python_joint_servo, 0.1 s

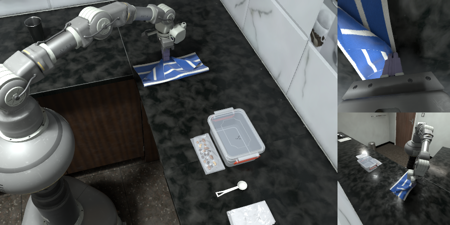R joints 12 78 -13 38 11 64 23, 683 -197 22, -2 -5 -100, 68 74 -5, 3. Torso joints 174. Camera -371 -772 1082, 56 30 -77, 48 -88 1
arm.servo_j([0.207, 1.369, -0.221, 0.662, 0.186, 1.126, 0.408])
arm.gripper.move(0.003)
torso.move(0.174)

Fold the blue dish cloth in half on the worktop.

arm.servo_j([0.208, 1.367, -0.221, 0.665, 0.186, 1.125, 0.407])
arm.gripper.move(0.016)
